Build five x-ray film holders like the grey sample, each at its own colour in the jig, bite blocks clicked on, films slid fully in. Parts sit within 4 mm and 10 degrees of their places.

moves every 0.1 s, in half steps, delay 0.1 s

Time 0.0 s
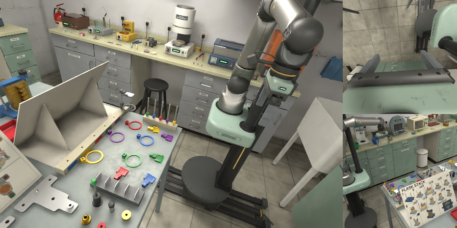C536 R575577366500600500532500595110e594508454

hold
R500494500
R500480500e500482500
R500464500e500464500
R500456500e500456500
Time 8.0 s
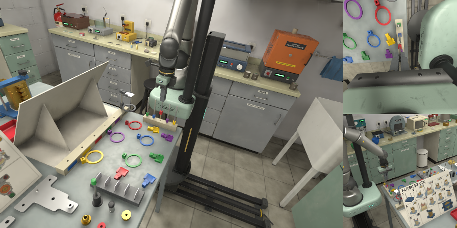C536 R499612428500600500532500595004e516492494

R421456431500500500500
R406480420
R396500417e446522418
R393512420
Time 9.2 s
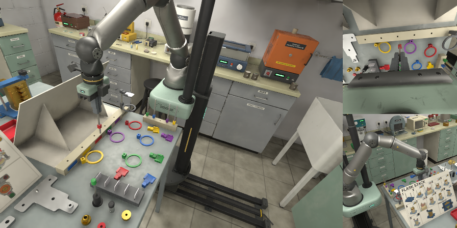C536 R437613391500600500532500595004e482513457

R484504503
hold
hold
hold
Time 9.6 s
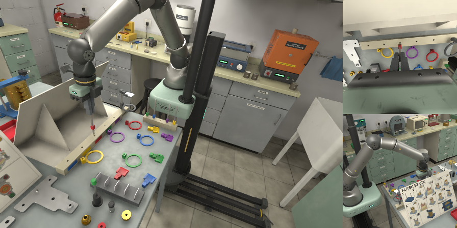C536 R432615391500600500532500595004e480515456

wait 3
R503500499
hold
R500500500
hold
hold
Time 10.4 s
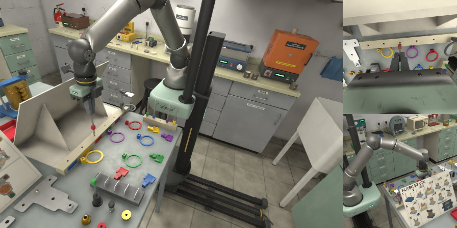C536 R432615391500600500532500595004e480515456

R500504500
R500510500
R499514502
R499514502
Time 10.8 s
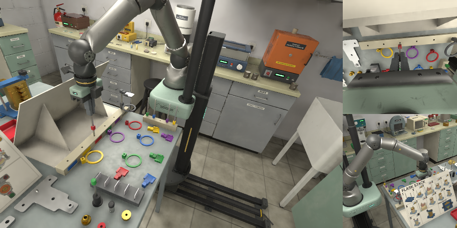C536 R432616391500600500532500595004e479515456

R500510500
hold
hold
hold
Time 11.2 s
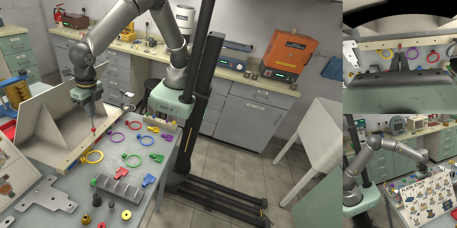C536 R432618391500600500532500595004e479516455

R500508500
R500518500
R500520500
R500516500
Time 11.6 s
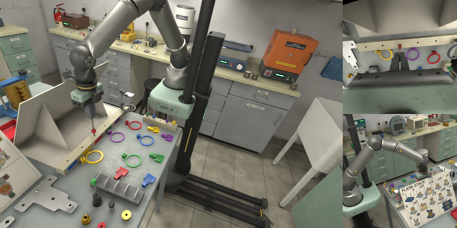C536 R432621391500600500532500595004e478516455

R500512500
R500510500
hold
hold
